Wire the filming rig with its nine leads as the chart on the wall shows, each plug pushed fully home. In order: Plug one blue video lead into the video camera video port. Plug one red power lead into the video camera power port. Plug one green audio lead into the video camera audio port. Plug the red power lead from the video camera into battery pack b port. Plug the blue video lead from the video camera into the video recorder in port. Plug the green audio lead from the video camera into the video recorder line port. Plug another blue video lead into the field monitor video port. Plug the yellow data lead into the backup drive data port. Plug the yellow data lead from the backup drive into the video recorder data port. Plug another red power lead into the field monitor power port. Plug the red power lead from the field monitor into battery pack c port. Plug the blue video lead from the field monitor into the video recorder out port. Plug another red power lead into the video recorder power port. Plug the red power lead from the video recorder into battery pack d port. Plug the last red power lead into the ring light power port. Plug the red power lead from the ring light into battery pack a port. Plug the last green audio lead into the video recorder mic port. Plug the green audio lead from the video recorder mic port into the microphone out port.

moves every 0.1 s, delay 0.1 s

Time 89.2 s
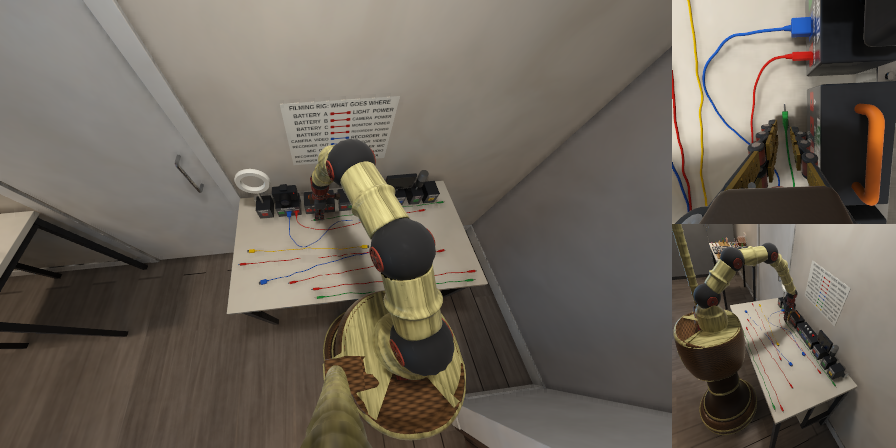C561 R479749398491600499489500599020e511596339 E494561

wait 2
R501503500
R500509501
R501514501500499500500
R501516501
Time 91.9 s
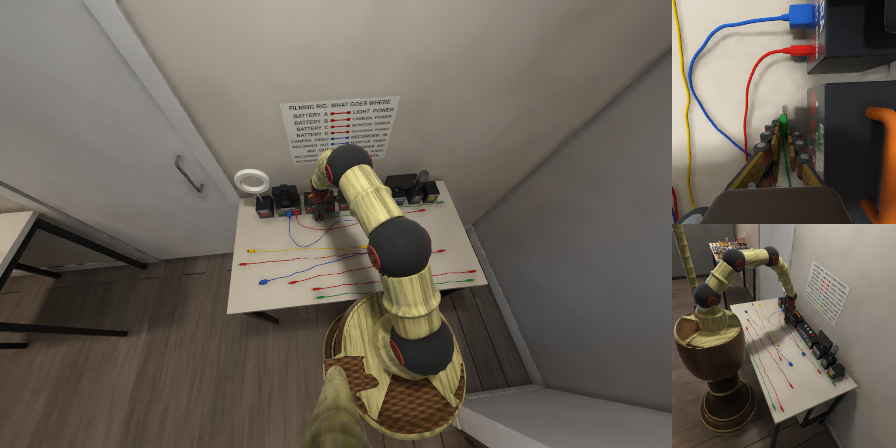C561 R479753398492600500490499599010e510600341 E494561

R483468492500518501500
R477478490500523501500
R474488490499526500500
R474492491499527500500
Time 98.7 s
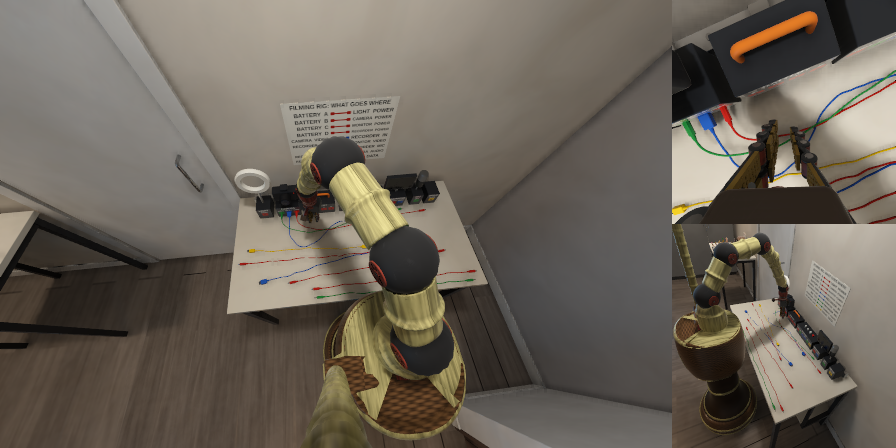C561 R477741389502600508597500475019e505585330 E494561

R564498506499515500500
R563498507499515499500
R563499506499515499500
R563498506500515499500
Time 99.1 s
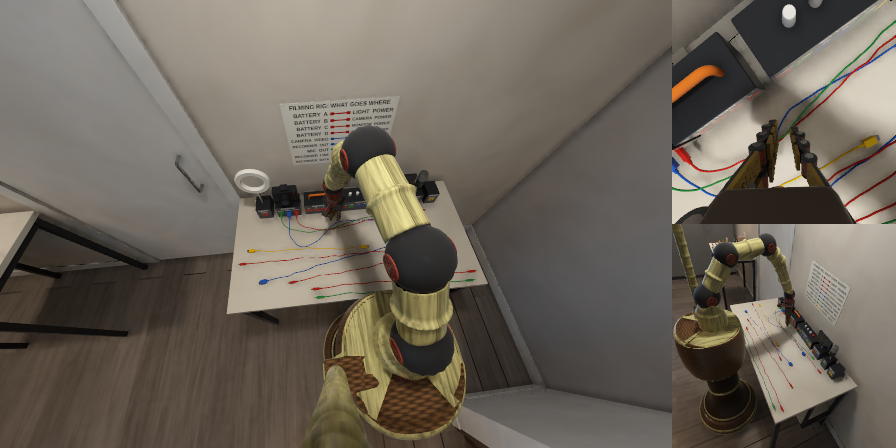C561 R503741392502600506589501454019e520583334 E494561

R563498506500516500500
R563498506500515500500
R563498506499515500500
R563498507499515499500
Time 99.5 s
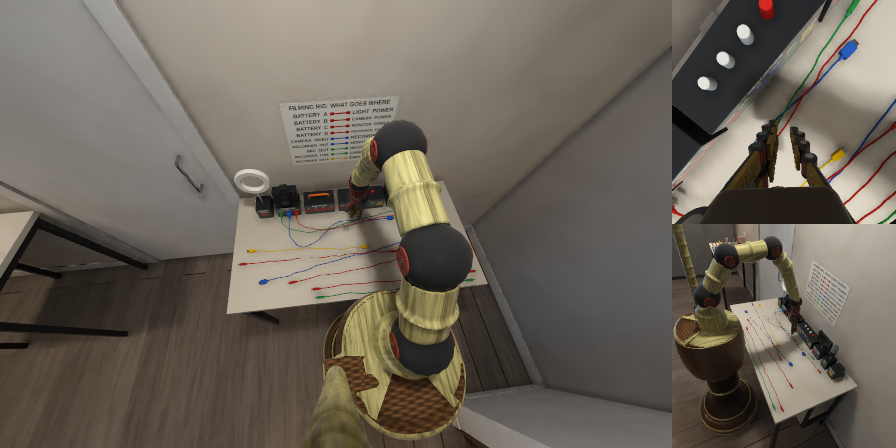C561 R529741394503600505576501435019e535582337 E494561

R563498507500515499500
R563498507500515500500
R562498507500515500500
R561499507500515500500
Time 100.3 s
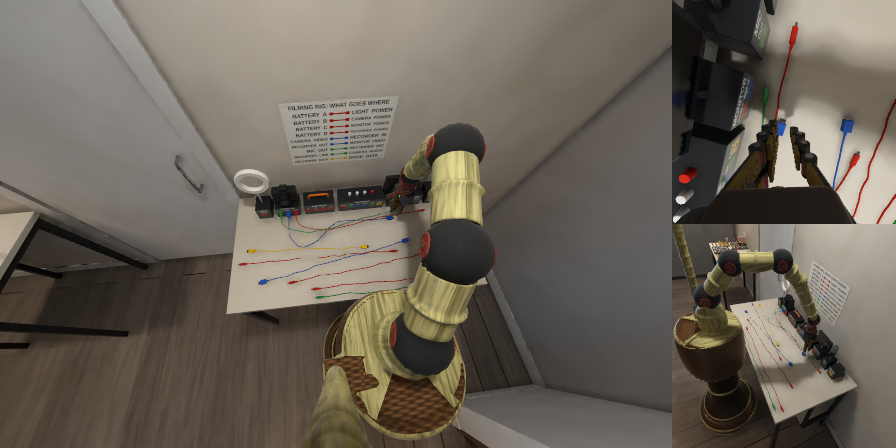C561 R580741401502600501542500409019e566587339 E494561

R553498512500513500500
R550499511500513500500
R545503514500511499500
R537509515500508499500
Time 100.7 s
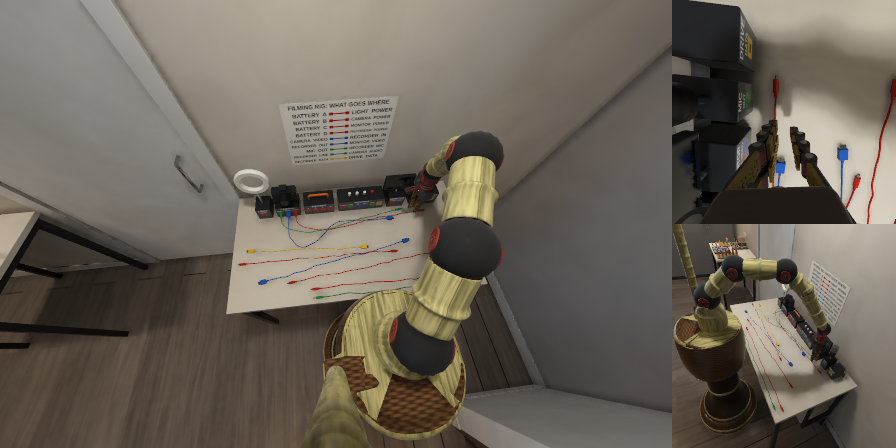C561 R602741406501600500523500403019e578593340 E494561

R524514516501504499500
R512515514501502499500
R503511508
R499505502
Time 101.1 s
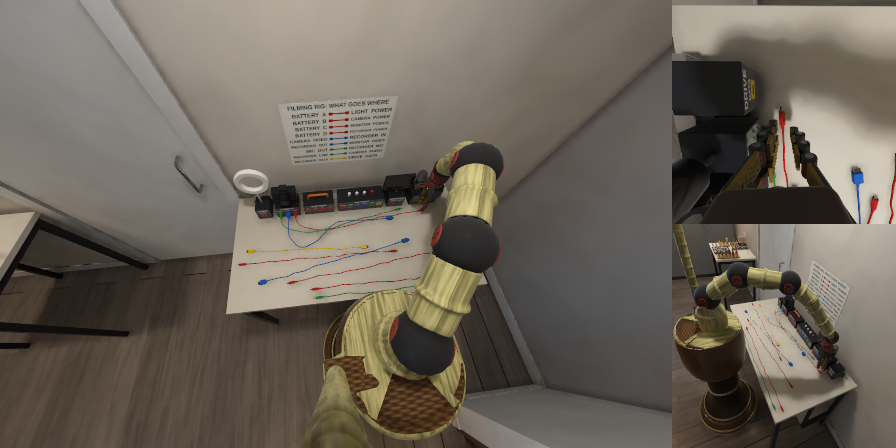C561 R614747412501600500515500401019e584603343 E494561

hold
hold
hold
hold
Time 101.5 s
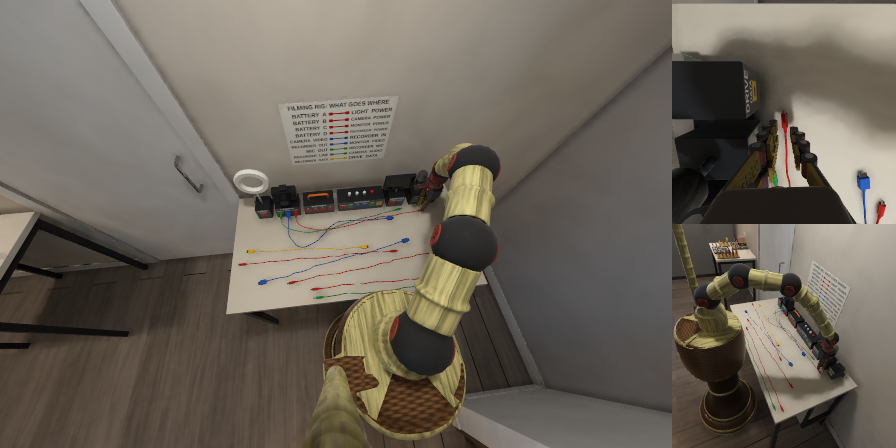C561 R614749413502600500515500401019e585605344 E494561

R499499500
hold
hold
hold
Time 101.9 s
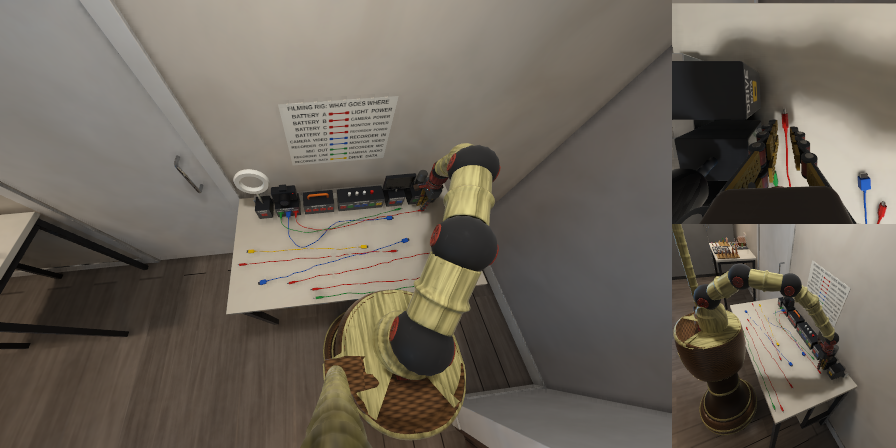C561 R614749413502600500515500401019e585605344 E494561

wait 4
R498498498
R497498498
hold
hold
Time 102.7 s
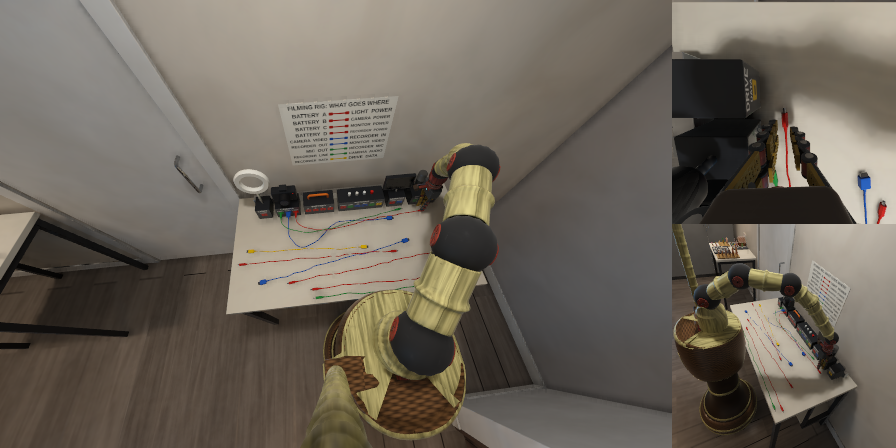C561 R614749413502600500515500401019e584605344 E494561

hold
R499504498500499500500
R499509497
R498515496500499500500
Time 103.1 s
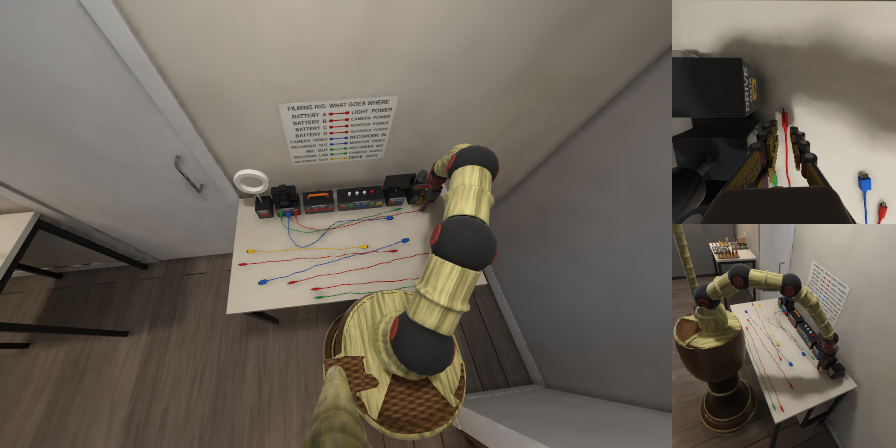C561 R614751413502600500516500401019e585605344 E494561

R499515498
R499514498
R499510499
R499504499
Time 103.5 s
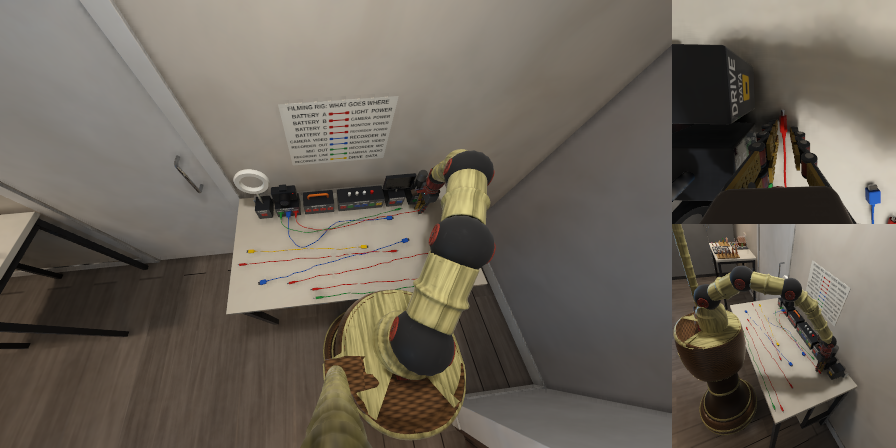C561 R613757412502600500517500401019e585610345 E494561

hold
R499500498500500500481
hold
hold
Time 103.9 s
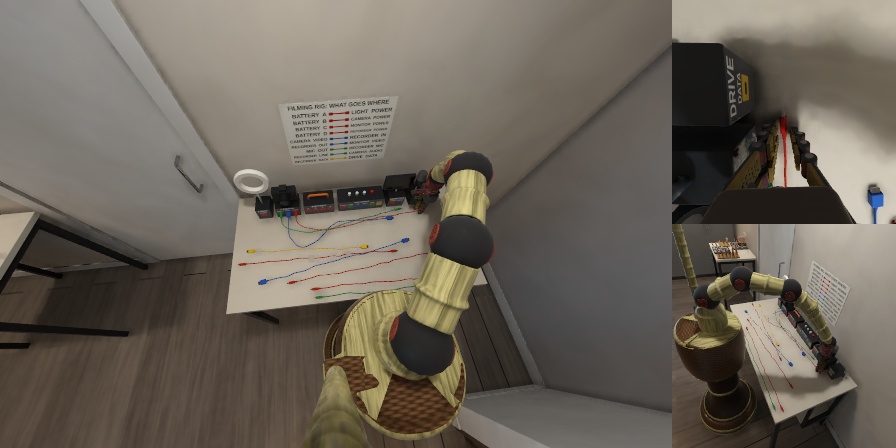C561 R613758413502600501517500401019e585612346 E494561

hold
hold
R499499497
hold
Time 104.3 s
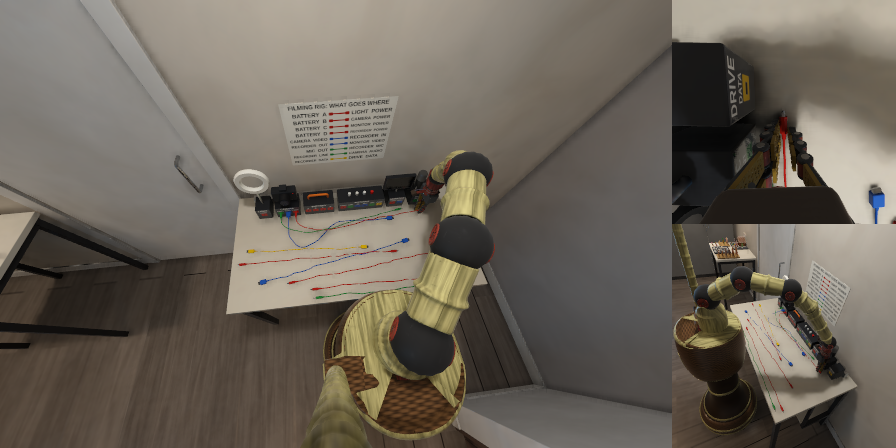C561 R613758413502600501517500401011e585612345 E494561

hold
hold
hold
R499492498
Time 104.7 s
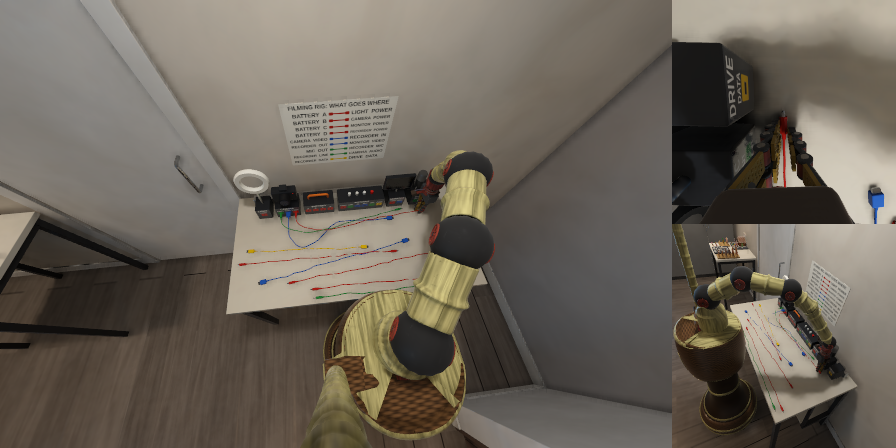C561 R613758413502600501517500401010e585612345 E494561

R497483498500499500500
R490470498500497500500
R479464496500494500500
R462469493500488499500
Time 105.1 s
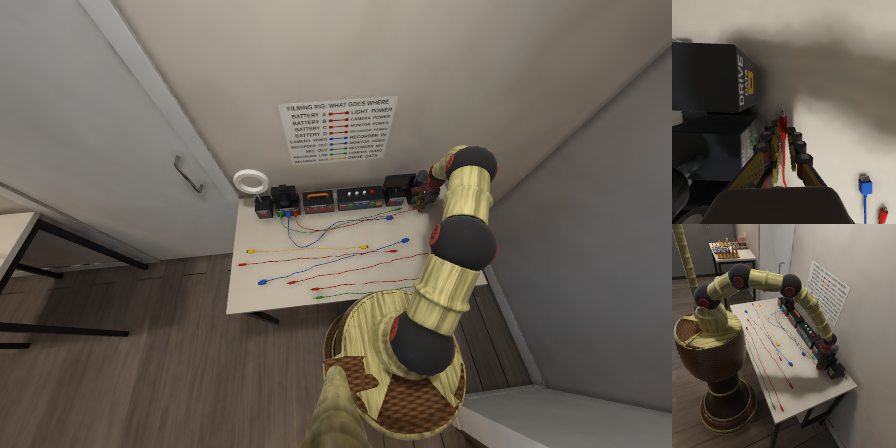C561 R610750412502600501520501402010e583606344 E494561

R447479490499483500500
R439486489499481500500
R437489489500480500500
R438493489500480500500
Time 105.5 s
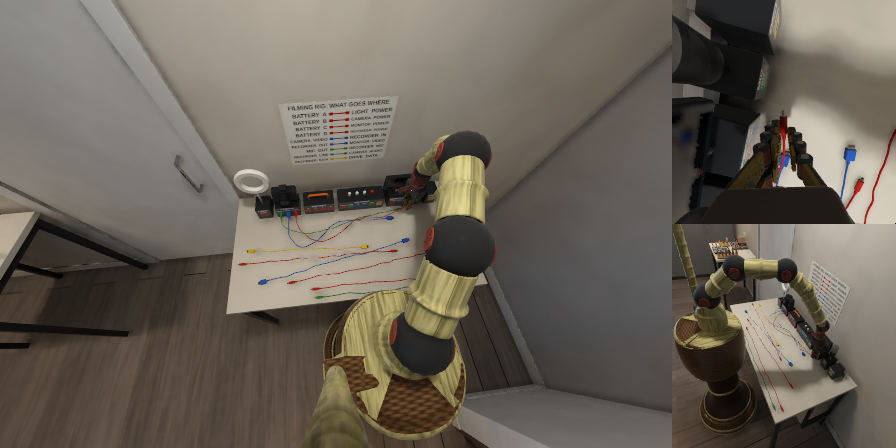C561 R589742408503600501543500410010e572593342 E494561

R438496488499480501500
R437497488499480501500
R437498488500480501500
R437498488500480501500
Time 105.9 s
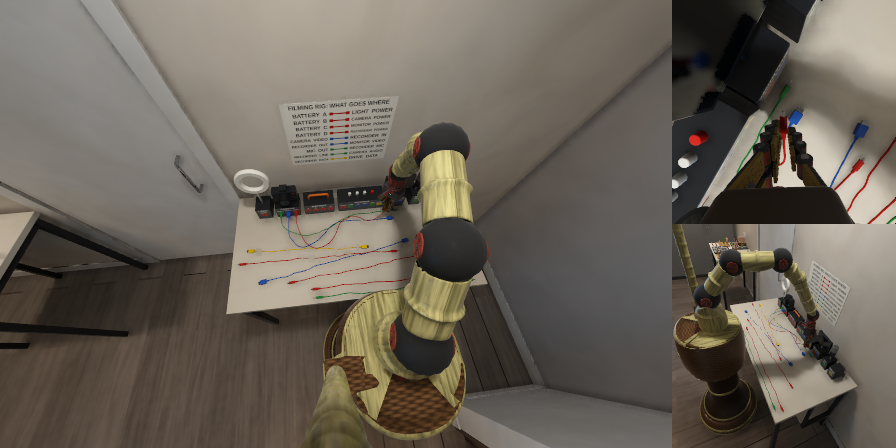C561 R563741404503600502567499426010e557587341 E494561

R437499488500480501500
R437498489500480501500
R438498488500480501500
R438498489500480501500
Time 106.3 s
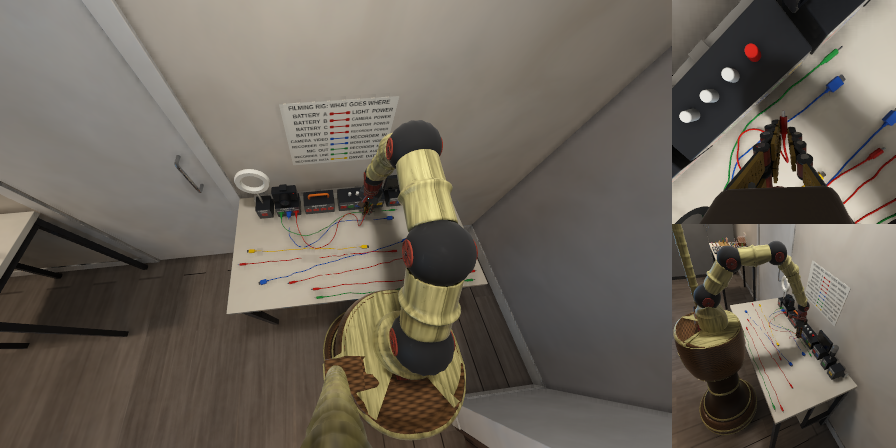C561 R537741399502600502586499449010e542585339 E494561

R439499489500480501500
R440500489500481501500
R441500488500481501500
R443500489500481501500
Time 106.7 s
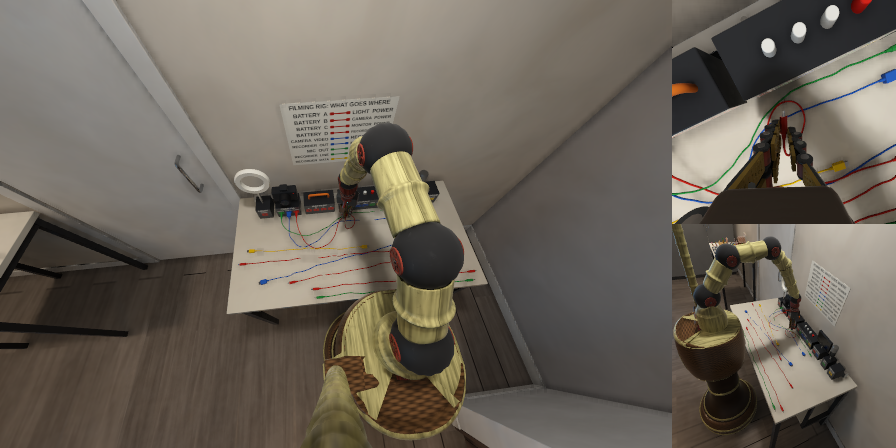C561 R511741395502600503597499475010e527584337 E494561

R445500490500482501500
R446500491500483501500
R449502493500484501500
R459509501500488501500
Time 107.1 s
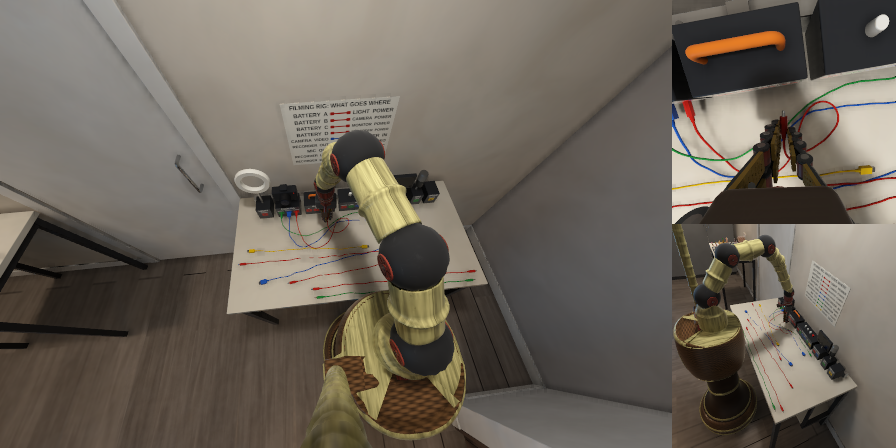C561 R488742391501600503600499502010e513586334 E494561

R472517510500493501500
R484517515500497501500
R493512515
R498504511
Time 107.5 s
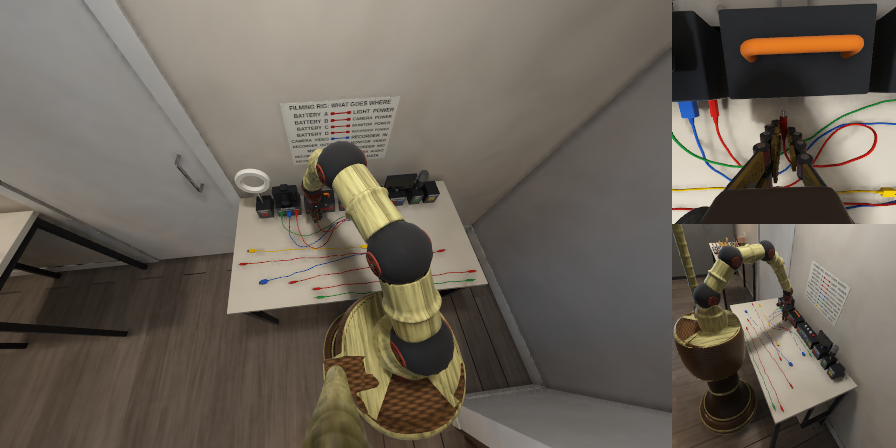C561 R477749395501600502599499511010e506594336 E494561

R501500505
R500497502
R501498500
hold
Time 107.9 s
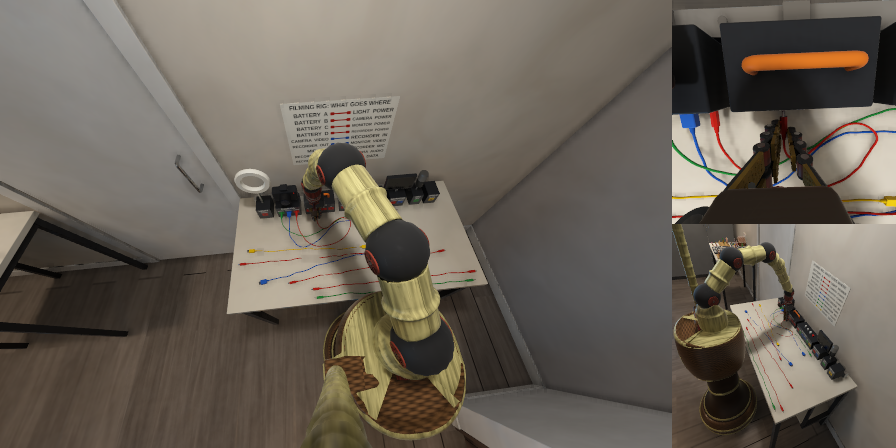C561 R476750398500600503599500511010e505597338 E494561

hold
hold
hold
R503498499
hold
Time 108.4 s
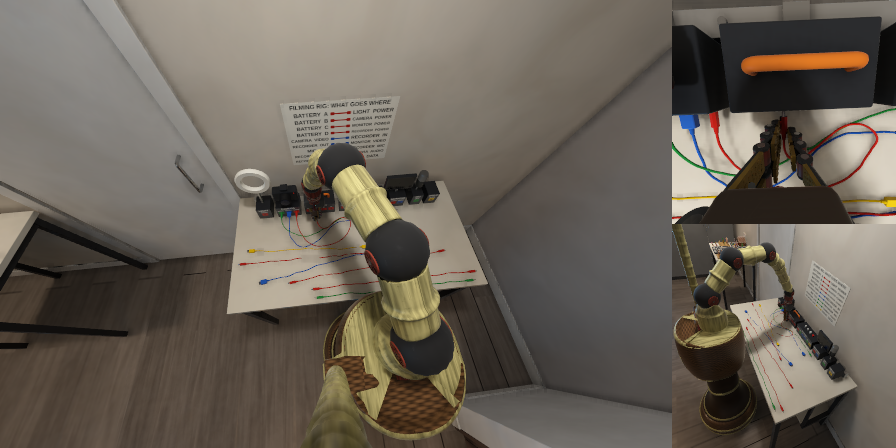C561 R476750398500600503599500511010e505597338 E494561

hold
hold
hold
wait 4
R501498500
